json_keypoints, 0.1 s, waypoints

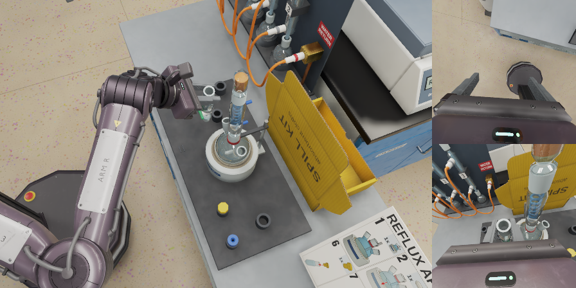R 623 -209 278, 82 -2 -58, -13 -98 -16, 26. L 436 341 273, 0 0 -100, 0 -100 0, 110. Camera 390 -617 938, 24 39 -89, 87 -50 1
{"right": {"points": [525.4, -206.8, 346.9, 626.4, -186.4, 281.2, 620.1, -231.7, 273.8]}, "left": {"points": [436.1, 341.4, 393.2, 435.9, 276.3, 273.3, 435.9, 406.3, 273.2]}}

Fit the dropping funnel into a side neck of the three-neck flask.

{"right": {"points": [501.1, -255.9, 365.7, 601.2, -243.4, 299.9, 598.6, -262.7, 295.3]}, "left": {"points": [436.6, 342.4, 392.6, 436.5, 277.4, 272.6, 436.5, 407.4, 272.6]}}
